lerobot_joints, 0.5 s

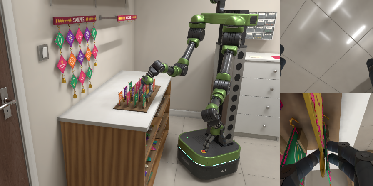R joints -31 38 72 -28 -70 -102, 718 134 844, 29 40 -87, -81 59 0, 0, tips 0 -9 146, 12 8 147, -12 8 147. L joints 41 32 52 -27 -114 -45, 442 594 633, 0 0 -100, -100 0 0, 126, tips 0 75 145, 12 -74 147, -12 -74 147. Torso joints 486. Base. Camera 1370 1629 1423, -36 -88 -32, -93 37 1
{"right_j1.pos": -30.7, "right_j2.pos": 38.1, "right_j3.pos": 72.0, "right_j4.pos": -27.8, "right_j5.pos": -69.8, "right_j6.pos": -102.3, "right_grip.pos": 0, "right_thumb_x.pos": 0.0, "right_thumb_y.pos": -8.6, "right_thumb_z.pos": 145.9, "right_index_x.pos": 11.5, "right_index_y.pos": 8.4, "right_index_z.pos": 147.1, "right_middle_x.pos": -11.5, "right_middle_y.pos": 8.4, "right_middle_z.pos": 147.1, "left_j1.pos": 40.8, "left_j2.pos": 32.3, "left_j3.pos": 51.9, "left_j4.pos": -27.3, "left_j5.pos": -113.9, "left_j6.pos": -45.3, "left_grip.pos": 100, "left_thumb_x.pos": 0.0, "left_thumb_y.pos": 75.2, "left_thumb_z.pos": 145.4, "left_index_x.pos": 11.5, "left_index_y.pos": -74.1, "left_index_z.pos": 146.5, "left_middle_x.pos": -11.5, "left_middle_y.pos": -74.1, "left_middle_z.pos": 146.5, "t1.pos": 485.7, "forward.pos": 0.0, "left.pos": 0.0, "turn_left.pos": 0.0}

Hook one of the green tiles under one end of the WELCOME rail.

{"right_j1.pos": -30.6, "right_j2.pos": 39.3, "right_j3.pos": 74.3, "right_j4.pos": -27.3, "right_j5.pos": -72.9, "right_j6.pos": -104.0, "right_grip.pos": 0, "right_thumb_x.pos": 0.0, "right_thumb_y.pos": 3.4, "right_thumb_z.pos": 139.0, "right_index_x.pos": 11.5, "right_index_y.pos": -1.4, "right_index_z.pos": 142.1, "right_middle_x.pos": -11.5, "right_middle_y.pos": -1.0, "right_middle_z.pos": 142.4, "left_j1.pos": 40.8, "left_j2.pos": 32.3, "left_j3.pos": 51.9, "left_j4.pos": -27.3, "left_j5.pos": -113.9, "left_j6.pos": -45.3, "left_grip.pos": 100, "left_thumb_x.pos": 0.0, "left_thumb_y.pos": 75.2, "left_thumb_z.pos": 145.4, "left_index_x.pos": 11.5, "left_index_y.pos": -74.1, "left_index_z.pos": 146.5, "left_middle_x.pos": -11.5, "left_middle_y.pos": -74.1, "left_middle_z.pos": 146.5, "t1.pos": 485.7, "forward.pos": -0.1, "left.pos": 0.1, "turn_left.pos": 0.0}
